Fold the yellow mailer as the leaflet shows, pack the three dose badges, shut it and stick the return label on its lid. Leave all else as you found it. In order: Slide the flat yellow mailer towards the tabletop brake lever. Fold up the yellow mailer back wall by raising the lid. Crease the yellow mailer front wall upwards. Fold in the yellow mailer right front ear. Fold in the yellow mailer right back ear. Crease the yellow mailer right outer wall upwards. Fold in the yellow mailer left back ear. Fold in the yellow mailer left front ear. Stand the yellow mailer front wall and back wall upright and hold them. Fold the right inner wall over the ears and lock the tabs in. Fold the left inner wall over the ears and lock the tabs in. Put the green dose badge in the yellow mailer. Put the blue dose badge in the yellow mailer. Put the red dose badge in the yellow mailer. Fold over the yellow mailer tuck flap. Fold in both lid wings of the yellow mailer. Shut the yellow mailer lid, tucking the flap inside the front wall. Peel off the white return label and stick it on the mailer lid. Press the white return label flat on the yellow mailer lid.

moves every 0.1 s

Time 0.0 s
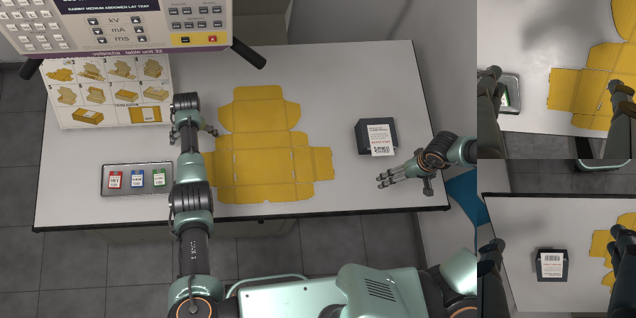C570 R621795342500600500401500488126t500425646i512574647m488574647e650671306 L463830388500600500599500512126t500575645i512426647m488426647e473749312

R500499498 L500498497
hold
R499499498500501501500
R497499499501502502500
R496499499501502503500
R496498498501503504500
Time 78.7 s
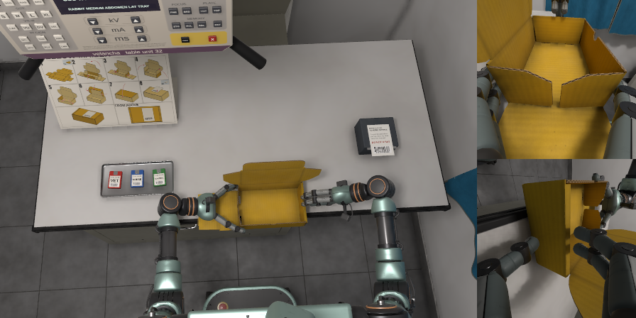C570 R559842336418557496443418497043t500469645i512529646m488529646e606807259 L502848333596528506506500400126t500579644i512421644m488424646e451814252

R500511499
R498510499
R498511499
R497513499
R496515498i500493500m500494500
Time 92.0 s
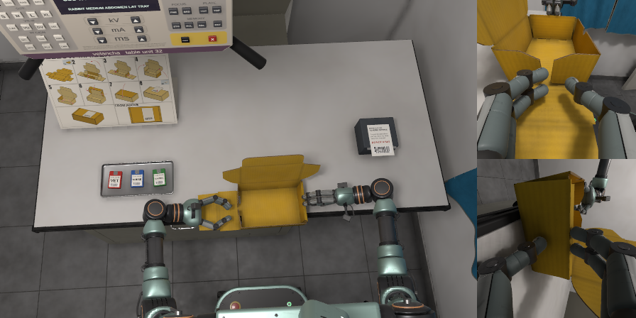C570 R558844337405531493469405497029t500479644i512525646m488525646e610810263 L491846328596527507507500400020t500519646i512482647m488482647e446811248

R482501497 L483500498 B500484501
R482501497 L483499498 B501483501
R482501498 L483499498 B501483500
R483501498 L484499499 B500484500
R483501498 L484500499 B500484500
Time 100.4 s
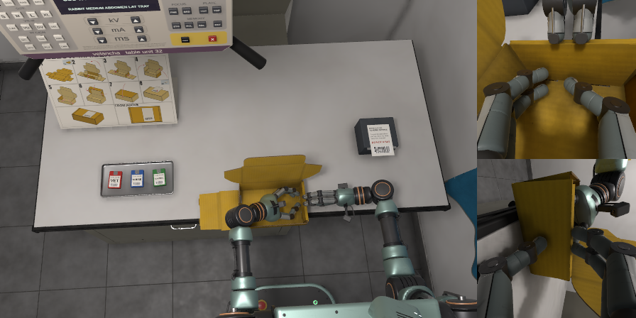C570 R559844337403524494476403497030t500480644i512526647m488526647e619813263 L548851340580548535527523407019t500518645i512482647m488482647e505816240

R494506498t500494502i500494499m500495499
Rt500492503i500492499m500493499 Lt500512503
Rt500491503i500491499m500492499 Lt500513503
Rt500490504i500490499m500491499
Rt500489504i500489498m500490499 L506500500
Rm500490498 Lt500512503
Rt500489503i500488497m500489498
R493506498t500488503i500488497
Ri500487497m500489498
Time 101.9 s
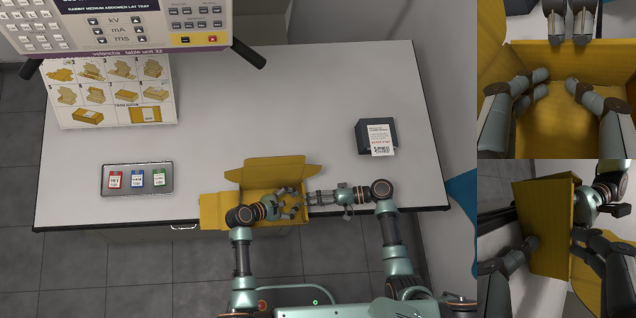C570 R558844337405529493471404496039t500468648i512524646m488524646e618814263 L548851340581547536528523407020t500519645i512482647m488482647e505816241

R499506499499500489500t500506498i500493498m500494499 L503500499
R500506499500501489500t500513497i500494499m500495499 L502500499
R500506499500501489500t500512497i500495499m500495499 L502500499t500510503
R500505499500500489500m500494499
R500505499500500489500 Lt500509502
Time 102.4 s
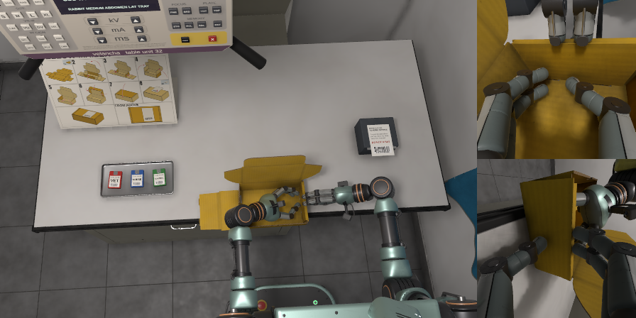C570 R559844337411545494455411496031t500480644i512528646m488527646e616814262 L548851340581547536528523407021t500520646i512482647m488482647e505816241

R499505499500500492500 Lt500508502
hold
hold
Lt500507501
Lt500506501
hold
hold
Lt500506501
Lt500505501
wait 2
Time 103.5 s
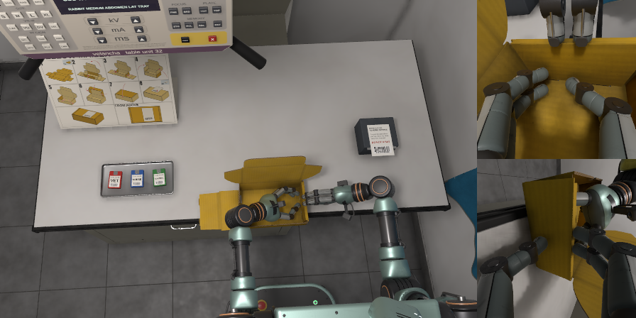C570 R559844337413548494452412495030t500480644i512528646m488527646e615814262 L548851340581547536528523407021t500520645i512482647m488482647e505816240

R499500499 L500498499
R500494499 L498497499t500504502
R501490499500501497500 L496497499t500503501
R502488499500501496500t500496501i500499500m500499500 L495497499t500499500
R502491499500500497500i500501501m500501501 Lt500496499
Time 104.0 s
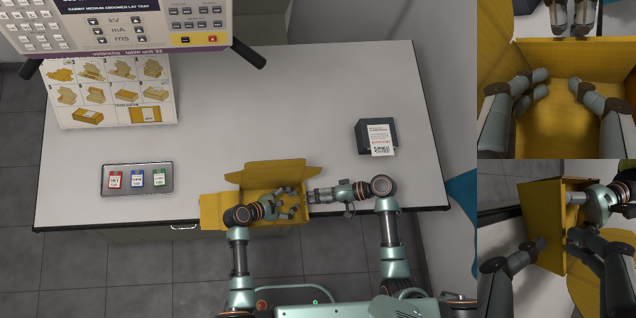C570 R560840337415552495448415496026t500479645i512521646m488521646e614814261 L547850340581547536528523407024t500523646i512482647m488482647e504816240

Ri500502501 Lt500496499
R500498499
hold
Rt500495500i500504500m500504500 L498498500t500503500i500496500m500496500
Rt500493500i500507500m500507500 L490490499500501501500t500511500i500489500m500488500
L480480498499501503500
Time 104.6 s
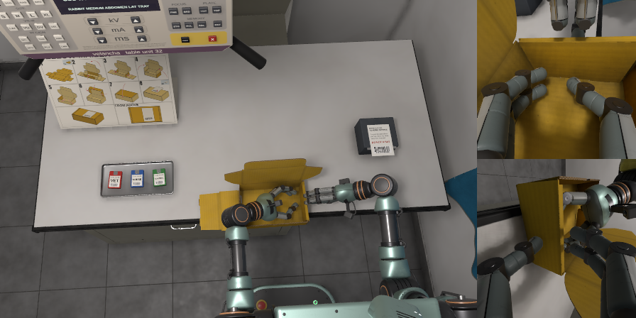C570 R560840337415553494448415496036t500473645i512526647m488526647e614814261 L545849340581547535527523407028t500524646i512478647m488478647e502816240

L471474496499502502500
R500499500 L465472494499503500500
R504499508500500498500 L462471492500504499500
R508500515501499496500 L460472490502504499500
R508505514501499496500 L458478488506507500500
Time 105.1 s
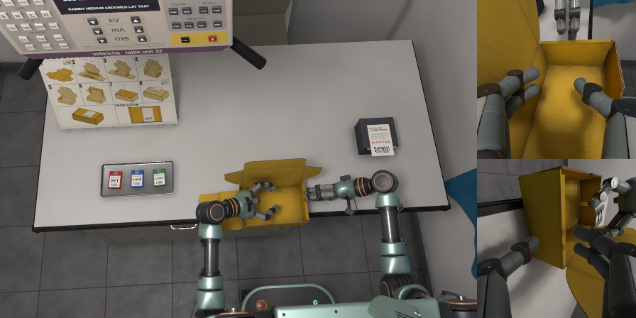C570 R562840341417555494445416495043t500470645i512529647m488530647e615813265 L526834337582549531522523405043t500531646i512471647m488471647e479814240

R505510508500500497500 L456484487510509500500
R502512502 L455487485513510501500
R500510499 L456490484515511502500
R500506499 L463493486516510502500
R501503499 L470497488516508502500
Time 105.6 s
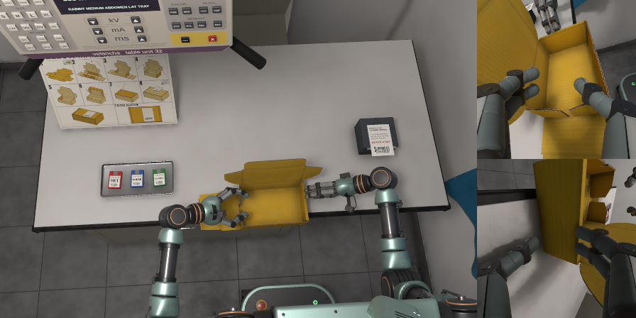C570 R563844343418557494444418495045t500470645i512532647m488532647e616812267 L502828329586544526504546411043t500531646i512471647m488470647e451800234

Ri500497500m500497500 L477500489516507503500
L481501490516506504500
Ri500496499m500496499 L483501490516505504500
Ri500495499m500495499 L483502490516506504500
Ri500494499 L483502490517506504500
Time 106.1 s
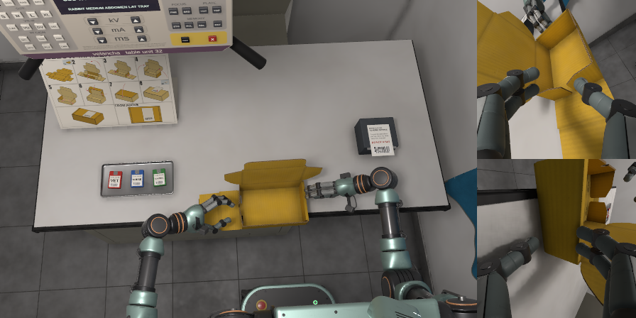C570 R563845343418556494444417495045t500470645i512532647m488532647e616812267 L491828324586542529490570429043t500531646i512471647m488470647e440790229

Rm500494499 L483502490517505504500
Ri500494499 L483502489516505504500
Ri500493499m500494499 L483502489517506504500
Ri500493500m500493499 L483502490517506504500
Ri500493500 L483502490517506504500
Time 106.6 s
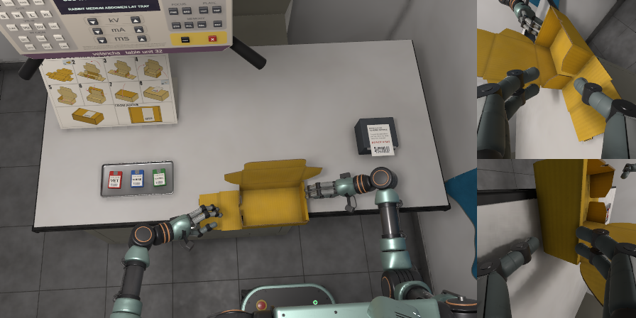C570 R563844343418556494444417495045t500470645i512531646m488531647e616812267 L481830319586538533478587457043t500531646i512471647m488470647e433780225

Rm500493499 L483503490517505504500
Ri500492499m500493499 L481505489517505504500
L474511489515505504500
Rm500493499 L468518489513503503500
Ri500492499 L465526491508500500500
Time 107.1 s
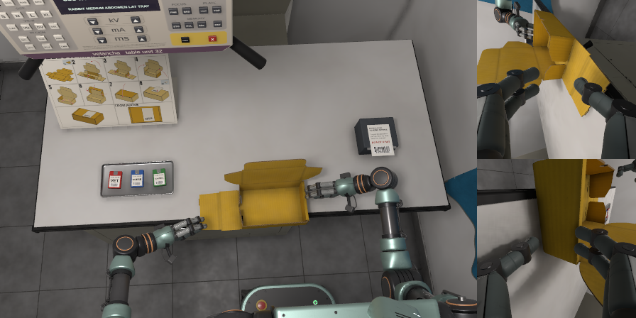C570 R563844343417556494444417495044t500470645i512531647m488530647e616812267 L467835313587534536470594485043t500531646i512471647m488470647e431778223

L467532494503498498500
Rm500493499 L478539497501497498500
Ri500492498 L490545498501497497500
L500546500501497497500
Ri500491498 L505544502501496498500
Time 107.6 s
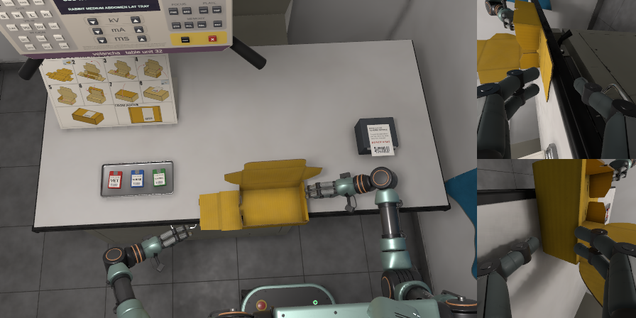C570 R563844343417556494444417495043t500470645i512530647m488530646e616812267 L457857312587527542476596488043t500531646i512471647m488470647e445795235

L514537503501497498500
L522527505501498499500
L526515508500499500500
L526505509
L518500506
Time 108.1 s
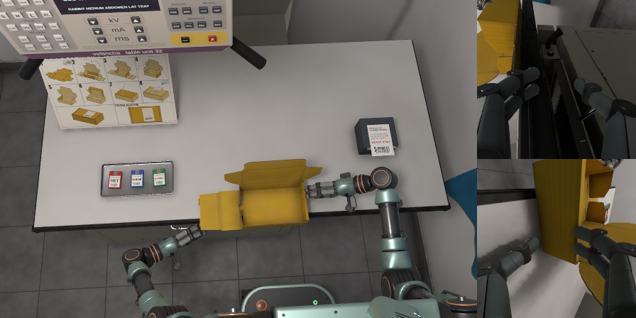C570 R563844343417556494444417495043t500470645i512530647m488530646e616812267 L468870316586524545479597489043t500531646i512471647m488470647e455803242

L507499501
hold
Ri500491498
Rm500493500
hold
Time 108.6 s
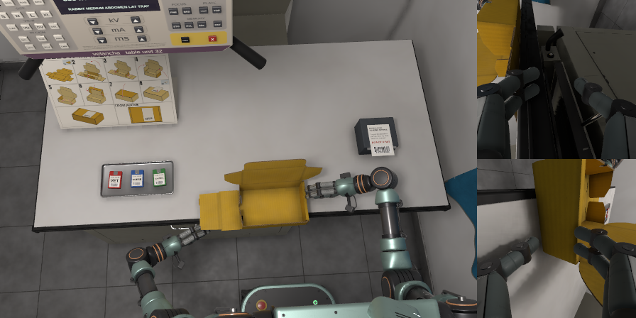C570 R563844343417556494444417495043t500470645i512529646m488530647e616812267 L470870316586524545479597489043t500531646i512471647m488471647e455803241

hold
Ri500494499 L501499500
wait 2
L501487500500502501500
Ri500495499m500492498 L502475501500505502500
L503471501500508504500
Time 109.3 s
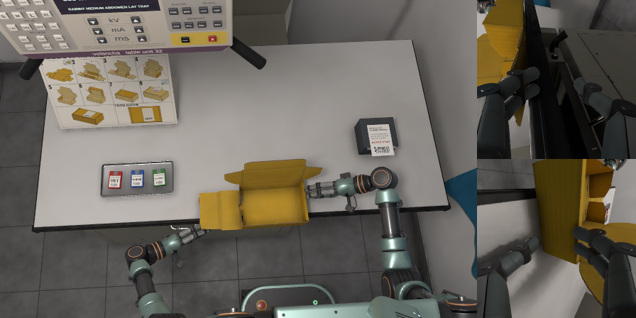C570 R563844343417556494444417495042t500470645i512528646m488530647e616812267 L470865316587525542477597489043t500531646i512471647m488471647e453802237

L505472502500509506500
Ri500496500 L507472503500510508500
L508471503501511509500
Ri500497500m500493499 L511473503501510509500
Ri500498500 L514475504502510509500
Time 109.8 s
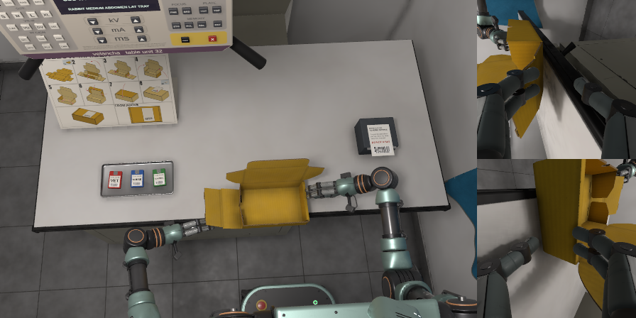C570 R563844343417556494444417495042t500470645i512527646m488529646e616812267 L474850317588539526461592496043t500531646i512471647m488471647e445796233

L516477504502509509500
L518478506502508509500
Ri500499500 L519480508502507509500
Rm500493499 L521482509502506508500
L524487509501504506500m500498500
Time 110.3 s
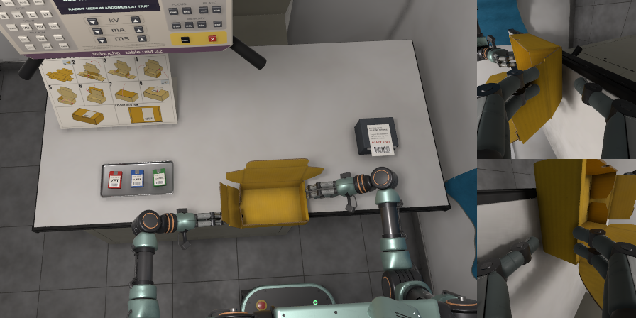C570 R563844343417556494444417495042t500470645i512528646m488530647e616812267 L484839321584553515446584506043t500531646i512471647m488471647e443794234

Ri500499500m500493499 L526492509501502504500
Ri500499500 L525495508500500503500i500499500
Ri500499500 L525496507500500502500
L523498505500500502500
Ri500499500 L522499504500499503500i500498500
